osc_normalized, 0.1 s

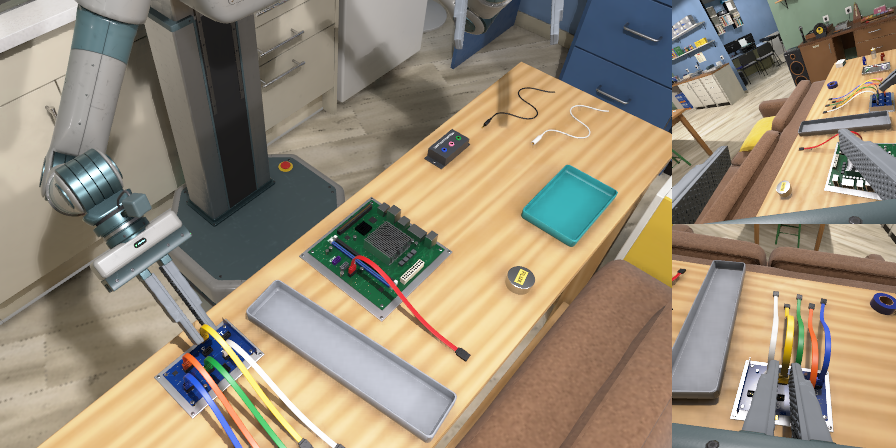R 557 -536 81, 77 0 -64, 0 -100 0, 13. L 630 40 327, 52 -80 -31, -85 -46 -23, 128. Camera 977 -720 832, -43 47 -77, 73 68 2

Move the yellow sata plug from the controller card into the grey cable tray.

[0.085, 0.002, 0.098, 0.000, 0.000, 0.000, 1.00, 0.000, 0.000, 0.000, 0.000, 0.000, 0.000, -1.00]
